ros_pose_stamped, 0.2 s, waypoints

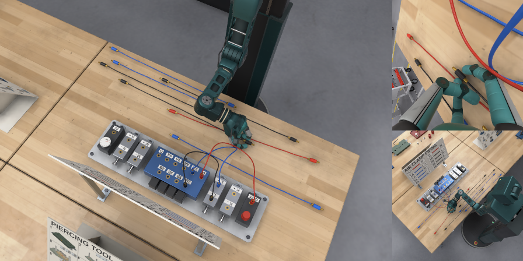R 378 197 23, -3 62 -79, 4 -79 -62, 30, tips 0 30 106, 17 10 153, -18 10 152. Base. Camera 975 245 1233, -40 -19 -90, -46 89 2
pose: {position: {x: 0.3781, y: 0.1969, z: 0.0233}, orientation: {x: -0.945, y: -0.025, z: 0.010, w: 0.326}}
gripper: {position: 0.0299}
thumb: {thumb_x: 0.0000, thumb_y: 0.0298, thumb_z: 0.1061}
index: {index_x: 0.0170, index_y: 0.0098, index_z: 0.1527}
middle: {middle_x: -0.0176, middle_y: 0.0102, middle_z: 0.1522}
base: {forward: 0.0000, left: 0.0000, turn_left: 0.000}

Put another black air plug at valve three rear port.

pose: {position: {x: 0.3817, y: 0.1975, z: 0.0213}, orientation: {x: -0.945, y: -0.025, z: 0.009, w: 0.326}}
gripper: {position: 0.0302}
index: {index_x: 0.0172, index_y: 0.0098, index_z: 0.1524}
middle: {middle_x: -0.0176, middle_y: 0.0100, middle_z: 0.1522}
